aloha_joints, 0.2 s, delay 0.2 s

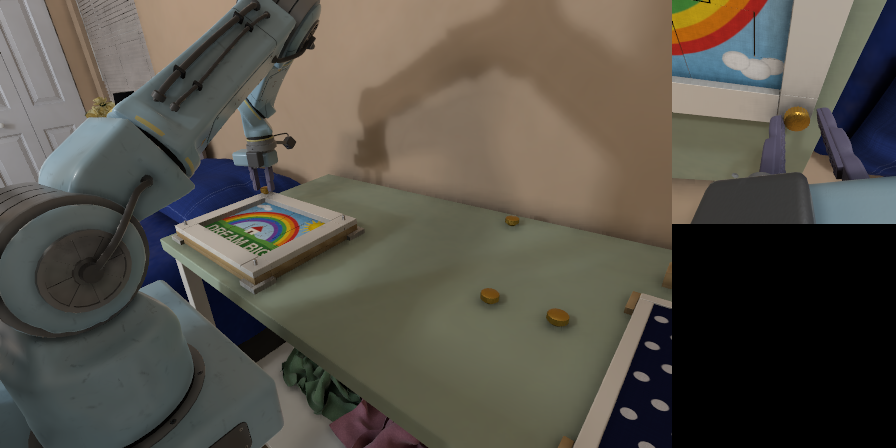R joints -11 59 51 86 -70 70 -145, 514 370 56, 0 0 -100, -36 93 0, 31. Torso joints 472. Base. Camera 46 -381 341, 60 67 -42, 71 -70 -10
[-0.187, 1.030, 0.890, 1.507, -1.219, 1.223, -2.538, 0.43, 0.472, 0.000, 0.000, 0.000]

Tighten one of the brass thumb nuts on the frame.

[-0.223, 0.995, 0.822, 1.517, -1.140, 1.173, -2.215, 0.29, 0.471, 0.000, 0.000, 0.000]
